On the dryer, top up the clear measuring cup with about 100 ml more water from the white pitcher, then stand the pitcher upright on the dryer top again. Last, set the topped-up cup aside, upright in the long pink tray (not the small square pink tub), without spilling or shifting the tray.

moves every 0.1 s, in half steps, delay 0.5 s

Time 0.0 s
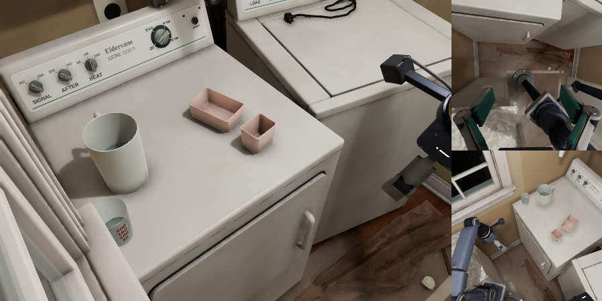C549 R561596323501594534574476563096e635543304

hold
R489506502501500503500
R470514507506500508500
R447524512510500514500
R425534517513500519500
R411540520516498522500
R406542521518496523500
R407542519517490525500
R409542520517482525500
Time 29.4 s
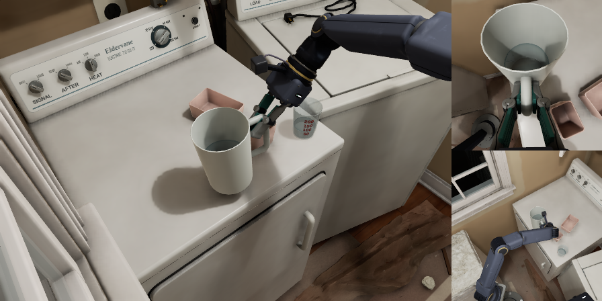C549 R513633379443579476461500592012e577565332

R538482500498532487500e513486462
R537484502498532487500e514490471
R540486507498532487500e512492477
R539488509498532487500e505496480
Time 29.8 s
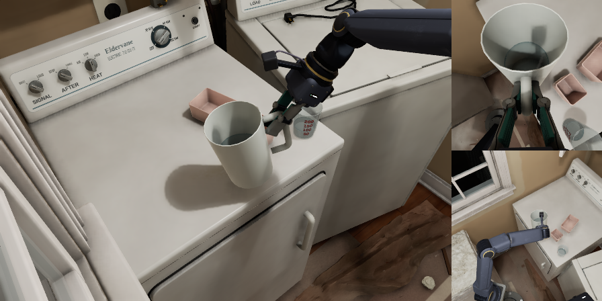C549 R521629377449586493486500599012e583556320

R538488513496532486500e501500485
R539490515494532485500e494502492
R540490518494532485500e491504495
R539492515494532487500e489506496
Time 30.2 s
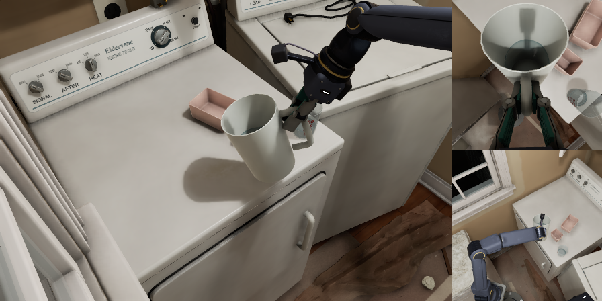C549 R530626377460591504512501599012e586553312

R538494517493532489500e485508499
R540494520493532489500e484510505
R541494522494534487500e482512509
R539496522493534489500e483512513
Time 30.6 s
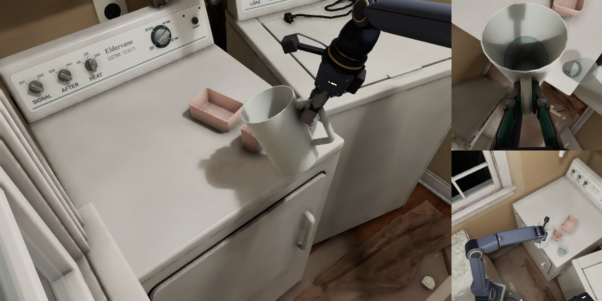C549 R539624380474596509536501593012e585553309

R541498522491532490500e483514518
R539500522491532490500e481516523
R537502521491532490500e483516526
R531504519489528490500e483518530
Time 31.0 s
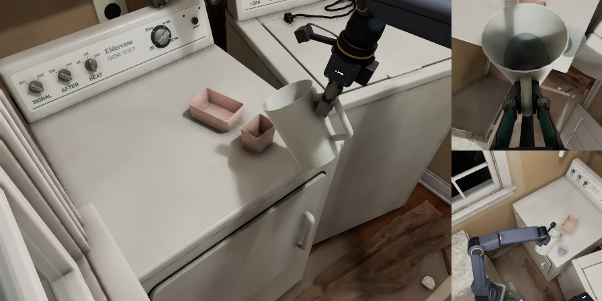C549 R548623384486599508558502581012e582555309

R528506516486524491500e484520535
R518510508486516491500e486518529
R509508503490508492500e489514520
R504504501e495508509
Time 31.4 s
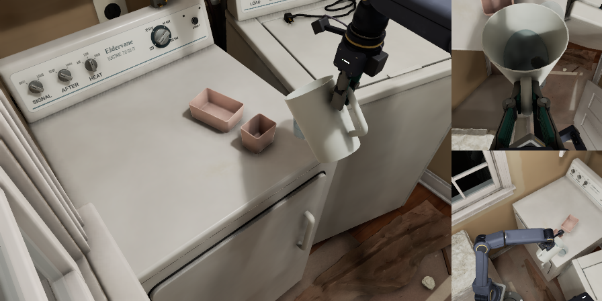C549 R556624388496600503577501564012e577559314

Re499500502
hold
R500496500501500498500
hold
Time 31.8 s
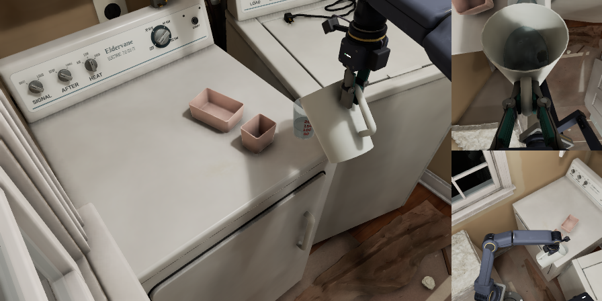C549 R562626391503600493586501551012e573563321

hold
hold
hold
hold
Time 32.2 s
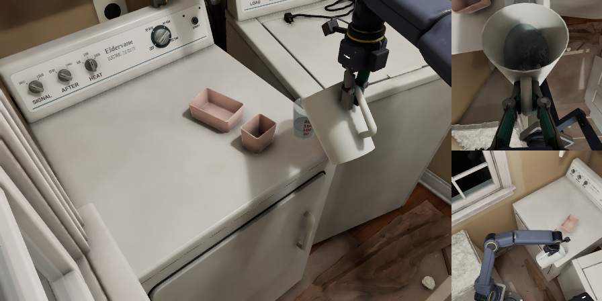C549 R562627391504600492587501550012e573564322

hold
hold
hold
hold
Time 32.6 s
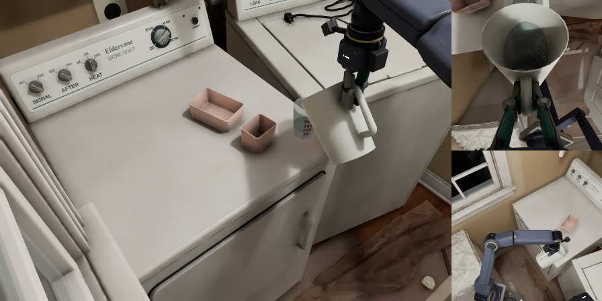C549 R562627391504600492587500550012e572565322

hold
hold
R493488508489500494500
R489482515480500489500
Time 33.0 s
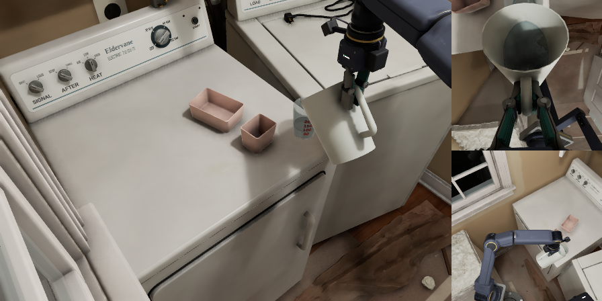C549 R562627391504600492587500550012e572565322

R490486516481500487500
R494490513486500491500
R496492507489500494500
R499496502492500497500
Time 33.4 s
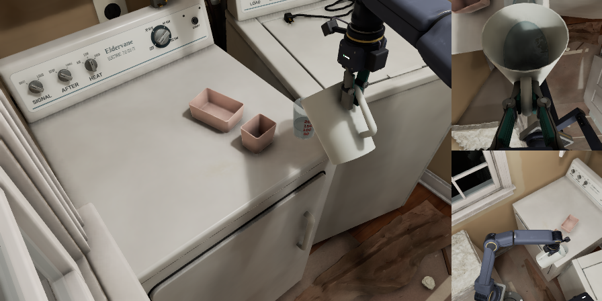C549 R562626391505599491587500550012e572565322

R500498500495500496500
R500496500
R500496500496500499500
R499496502496500499500
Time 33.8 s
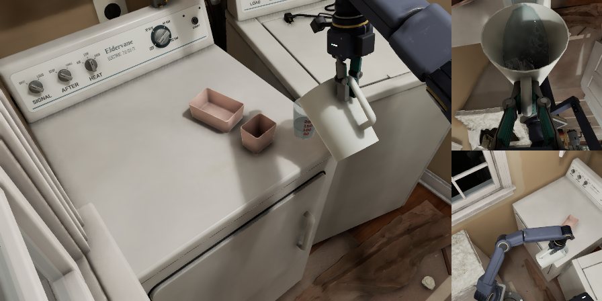C549 R560624394513596477587500550012e570572334

R499496504
R497494503498500499500
hold
R500496500498500499500
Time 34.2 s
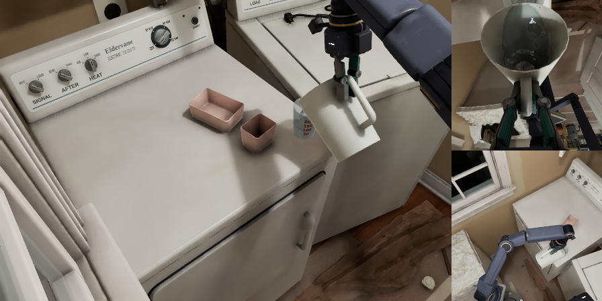C549 R560624394515595474587500550012e570574337

hold
hold
hold
hold
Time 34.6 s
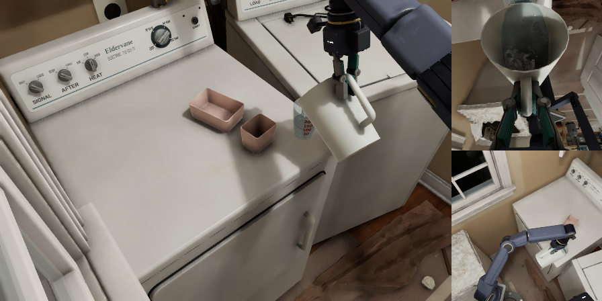C549 R559623395516595472587500550012e570575339

hold
hold
hold
hold
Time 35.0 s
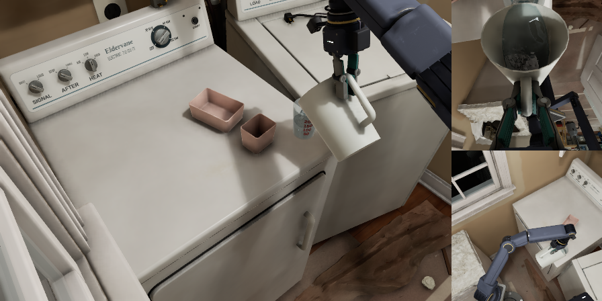C549 R559623395516595472587500550012e570575339

hold
R499496502499500497500
R499496504497500497500
R499496504496500499500
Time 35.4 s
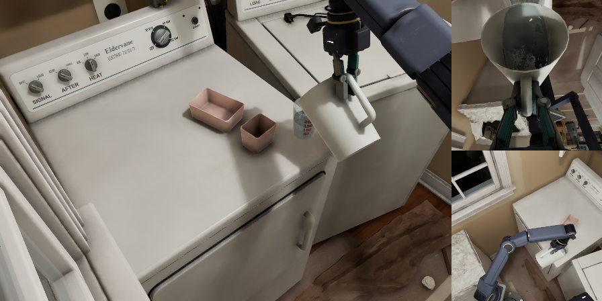C549 R559623395516595472587500550012e570575339

R499496504496500499500
hold
hold
hold
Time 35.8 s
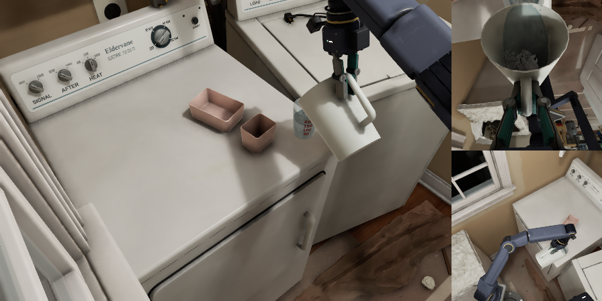C549 R559623395517594472587499550012e570575340

hold
hold
R501498498502500501500
R502502494509500505500
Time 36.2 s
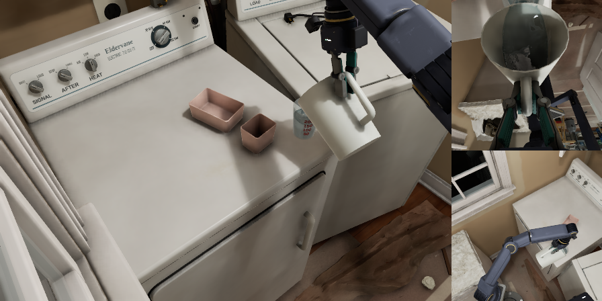C549 R559623396518594470587500550012e570577342

R506504489518500510500
R508506484521500513500
R510508482521500512500
R510510482520500511500
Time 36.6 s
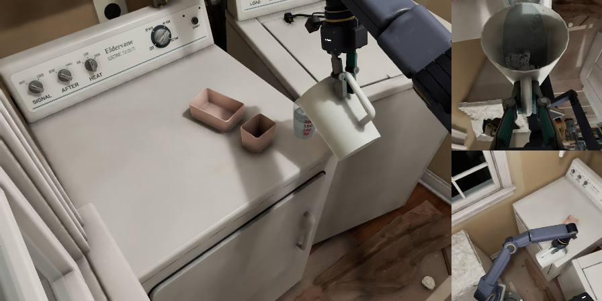C549 R559623396517594470587500550012e570577342

R508508484521500512500
R495494484523498514500
R477480481523494514500
R453480469523490514500
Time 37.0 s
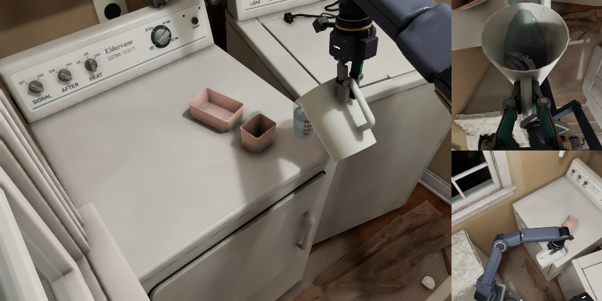C549 R560625393509598484587500550012e571570331

R433490454521486513500
R423500448519484513500
R416506448516484514500
R415512452518484517500
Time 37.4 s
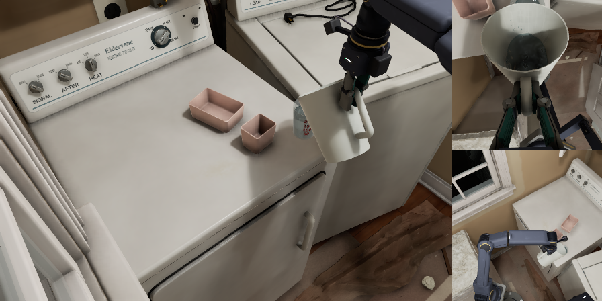C549 R560626390498600503586500551012e575561317

R414516456519482517500
R412518461519484519500
R411520470520484522500
R410520480522484522500
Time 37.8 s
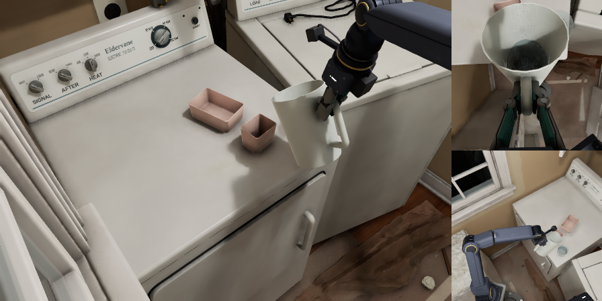C549 R545625380487597519580499560012e579557302

R412520487520486522500
R411522495519488524500
R415524503519488524500
R428528505515488518500
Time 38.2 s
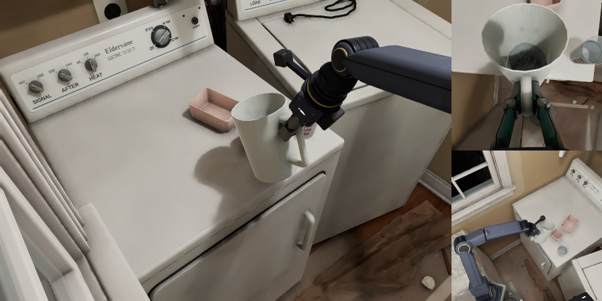C549 R525629371470590531572500569012e580558293

R446530505512492515500
R469528504508496509500
R486524504502498505500
hold
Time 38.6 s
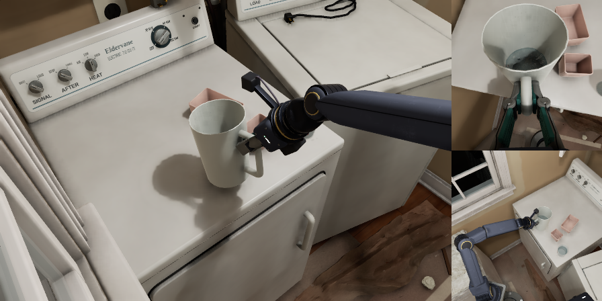C549 R505635369451578540564501577012e577560292

R499498502
hold
R497494501503500503500
hold
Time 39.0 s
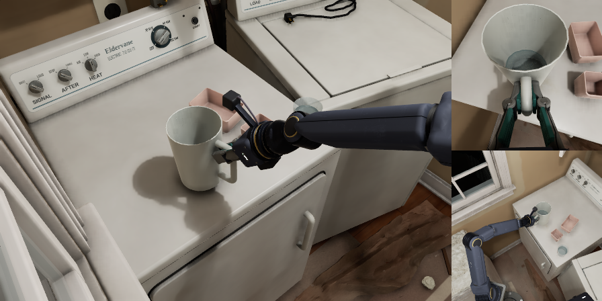C549 R495642369443570543560500580012e573562301

hold
R497502497
R496510499502500501500
R498510499e502498524
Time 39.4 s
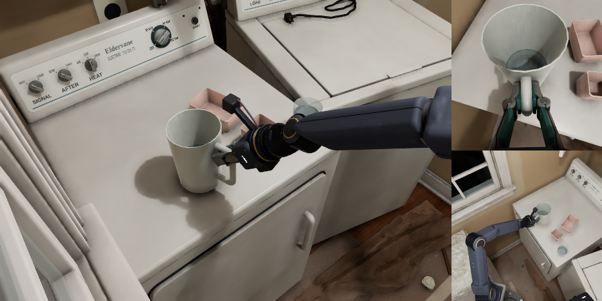C549 R495644370442570542560500580012e573561304

R497508501500500500530e509496530
Re507496523
R500504500
hold
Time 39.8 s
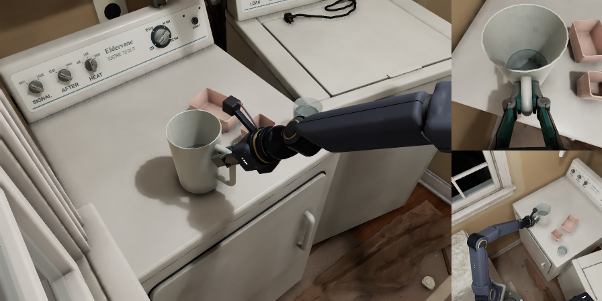C549 R495645369442569543560500580012e574561307

hold
hold
hold
hold
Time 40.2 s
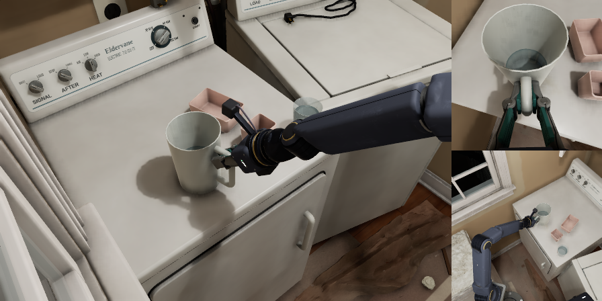C549 R495646370442569543560500580013e576560312

hold
hold
R515490488
R533480477500500500540e542470508
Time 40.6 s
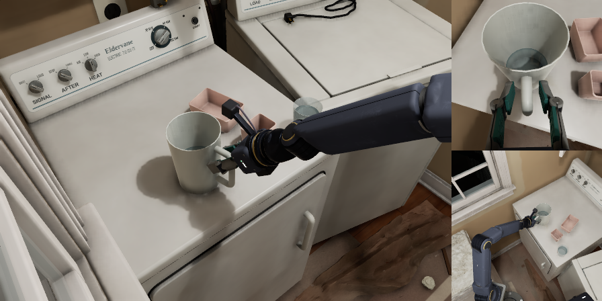C549 R495647370442569543560500580042e575560312

R548478476500500500540e560462523
R560482487500500500540e564464522
R571492507500500500540e563472532
R580500532498502499540e563478545
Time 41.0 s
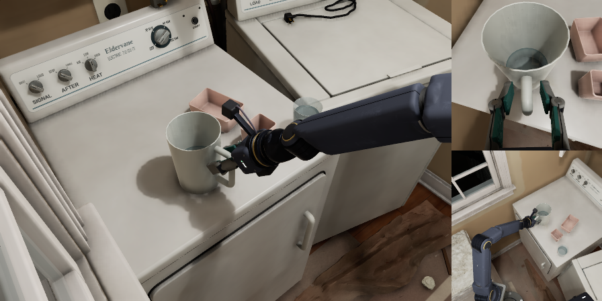C549 R495647369443570543560500580042e575560312

R581506549498502499540
R577508558500502500540
R575508564498502499500
R573508565499504497500
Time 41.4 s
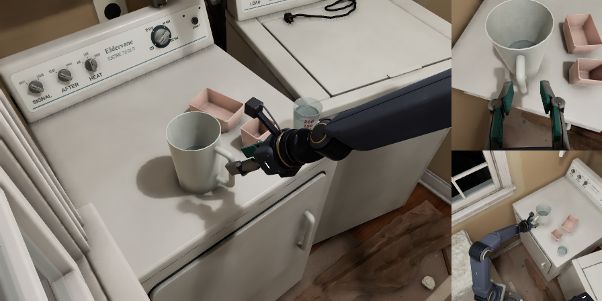C549 R506642365442569543560500580045e587553315

R572506567
R565504562
R541502541501504498500
R516500516
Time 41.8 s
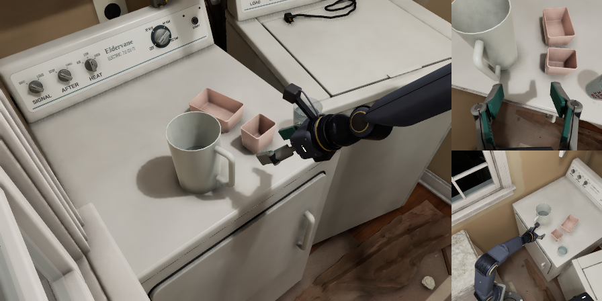C549 R524643376443569544561500579077e600549326

hold
R499500502500500500500
hold
R500500500
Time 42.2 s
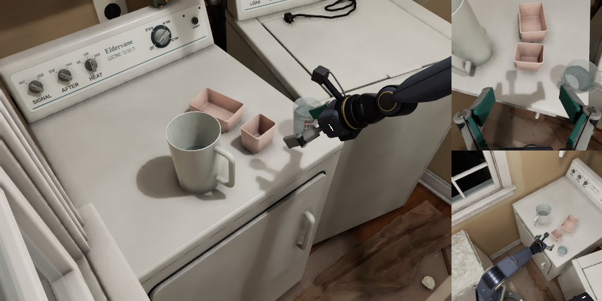C549 R538644390444570544562500578096e612550335

R502500501500502500500
R508500507500508500500
R514500513498514499500
R521500520498522499500
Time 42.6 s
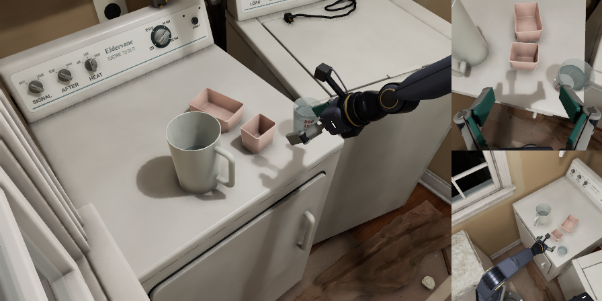C549 R539644391445570545563499578096e612550335

R527502526498528499500
R530502529498530499500
R530502531501532498500
R534500531501528498500
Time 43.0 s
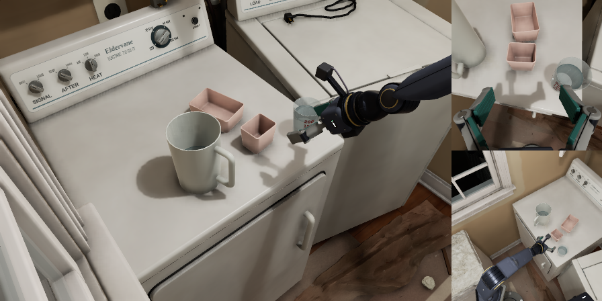C549 R540644391447570547566499575096e612549335

R535498529498524499500
R530502529498514499500
R519508525
R511506517
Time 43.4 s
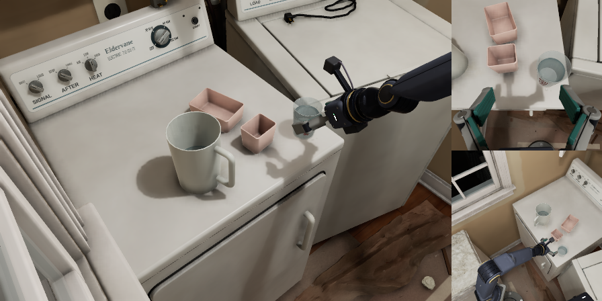C549 R546644397458571556580501560096e607549330

hold
hold
R494514511
R488528523
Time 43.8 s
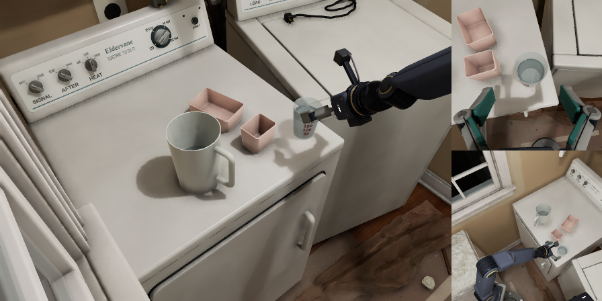C549 R553644404467572561588500548096e602549327

R485536531
R482538534
R483538532
R487532527
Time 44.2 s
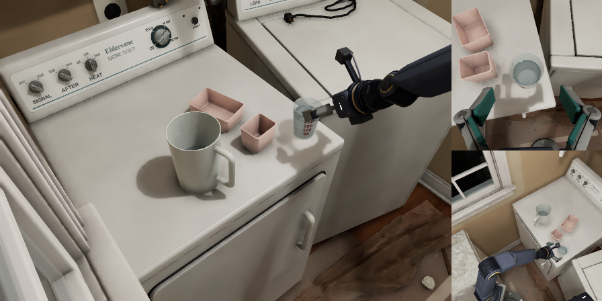C549 R553645405467572561588500548096e603550329

R488524521
R491518514
R496510507
hold
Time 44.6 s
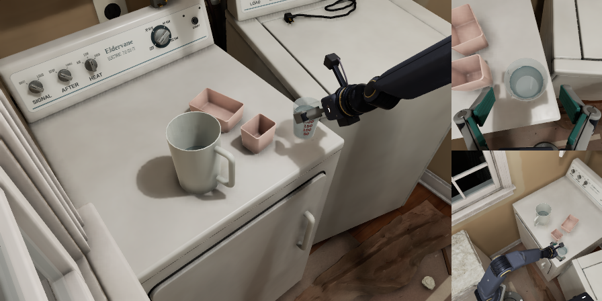C549 R550653412467572561588500548096e600555339

hold
R502498501500502500471
hold
R500500500
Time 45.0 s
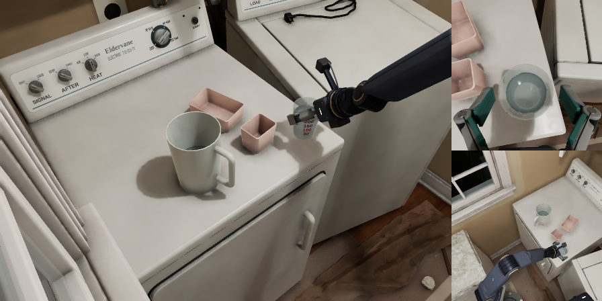C549 R547659416467572561588500548096e597559346

hold
hold
hold
hold
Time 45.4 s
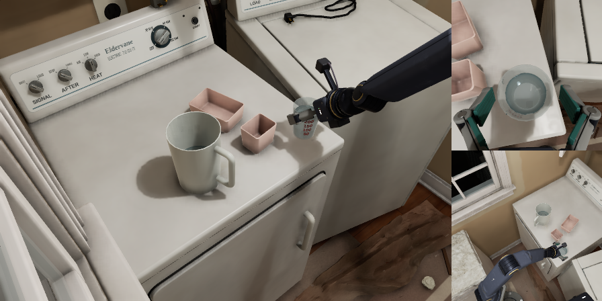C549 R547658416467572561588500547096e597560346

hold
hold
hold
hold
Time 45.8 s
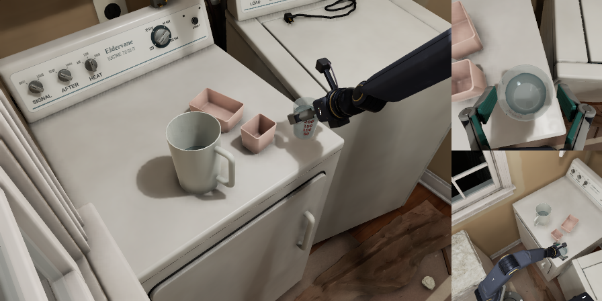C549 R547658416467572561588500547086e597560346

R500500500500500500496
hold
hold
hold
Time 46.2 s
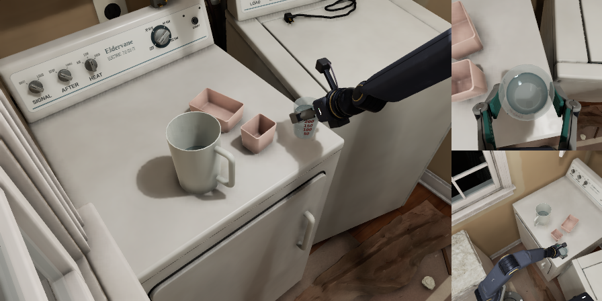C549 R547658416467572561588500547070e597560346

hold
hold
hold
R497482503
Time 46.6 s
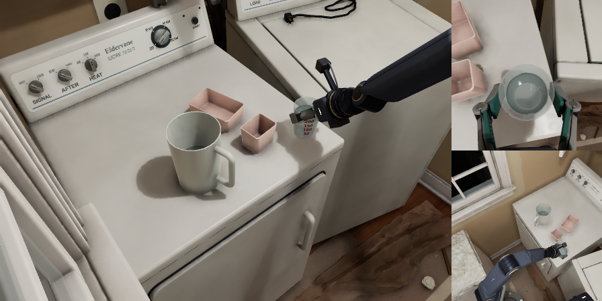C549 R547658416467572561588500547070e597560346

R489462509500498500500
R469450523
R452450536502496501500
R433458547502494501500
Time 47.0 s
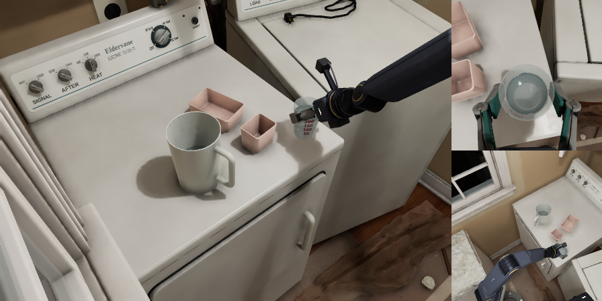C549 R547658416467572561588500547070e597560346

R421468551502494501500e420546486
R416472547502494501500e429552497
R414472540502494501500e441554505
R410474528502494501500
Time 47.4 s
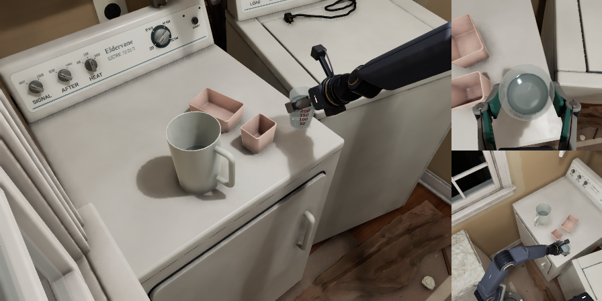C549 R543651420466572560587500548070e593558341

R408480517502492501500
R404488508502492501500
R406494504501494503500
R416502499501494503500
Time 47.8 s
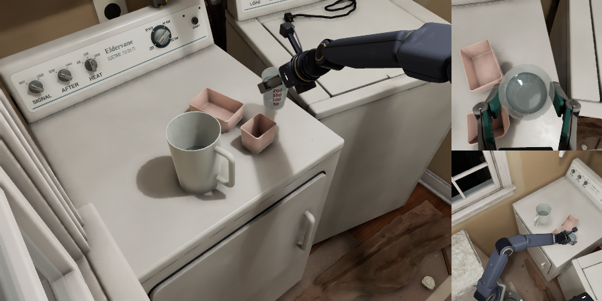C549 R525644430463573558585500553070e576567337

R431510498502494501500
R452516498
R473518499
R489510501
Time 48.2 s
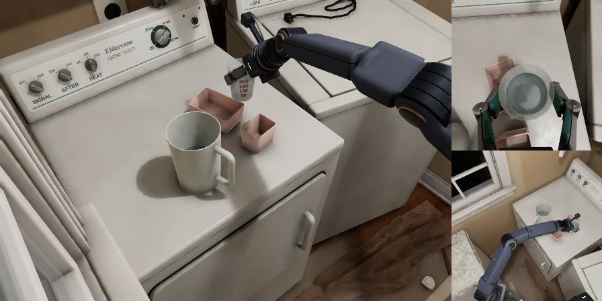C549 R504640433460573556582500558070e565581338

hold
hold
hold
hold
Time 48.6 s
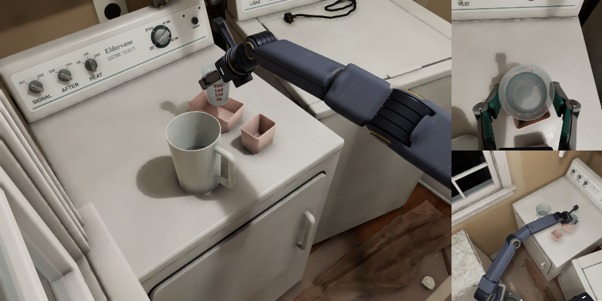C549 R491643433459572555580499560070e559594342

hold
R501500503
hold
hold
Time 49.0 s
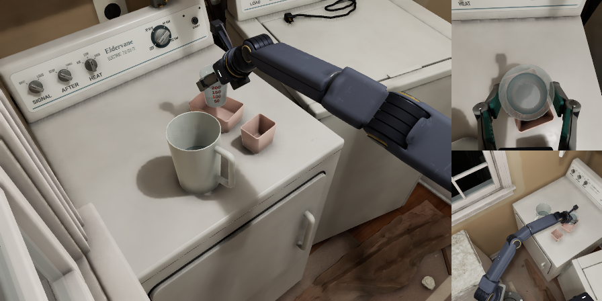C549 R490643433458572555580500560070e559595342

hold
R501512498
R501526496
R499534497
